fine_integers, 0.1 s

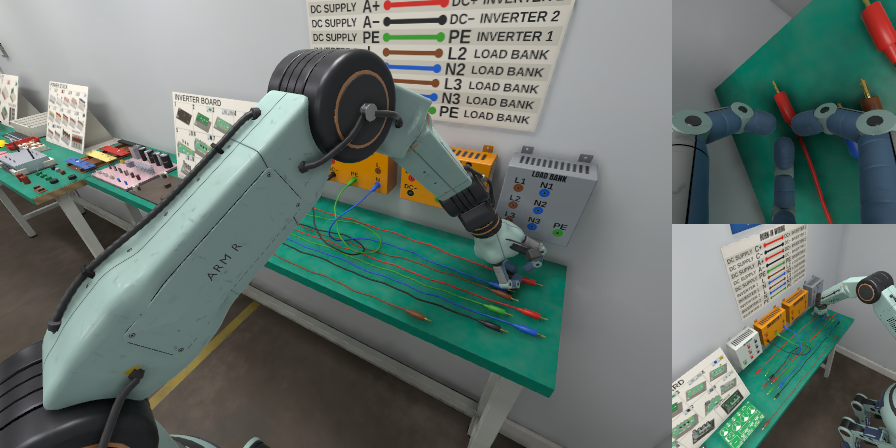R 600 -313 20, 27 -55 -79, -35 71 -61, 16, tips 0 -16 133, 14 8 132, -14 8 132. Camera -2 -275 519, 66 47 -58, 55 -84 -6
59965,-31287,2015,-6479,27713,-9500,1584,0,-1613,13287,1358,802,13231,-1369,802,13232

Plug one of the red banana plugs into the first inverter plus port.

60053,-31556,1009,-6469,27704,-9522,1598,0,-1636,13194,1392,765,13199,-1400,766,13212
